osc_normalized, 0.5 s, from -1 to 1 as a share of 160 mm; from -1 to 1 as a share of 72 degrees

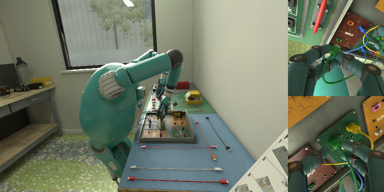R 276 40 50, -33 -29 -90, -42 -81 41, 21, tips 0 -21 146, 12 18 147, -12 17 147. L 260 202 145, -33 -25 -91, 39 -92 10, 0, tips 0 7 143, 12 -15 148, -12 4 141. Base. Camera 305 -937 501, -13 95 -28, 99 11 -8

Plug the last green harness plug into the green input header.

[0.364, -0.282, 0.385, 0.026, -0.027, 0.038, 0.68, 0.000, 0.020, -0.006, 0.000, 0.011, -0.001, 0.000, 0.000, 0.000, -0.002, -0.121, -0.041, 0.063, 0.001, -0.006, 1.00, 0.000, 0.000, 0.000, 0.000, 0.000, 0.000, 0.000, 0.000, 0.000, 0.000, 0.000, 0.000]
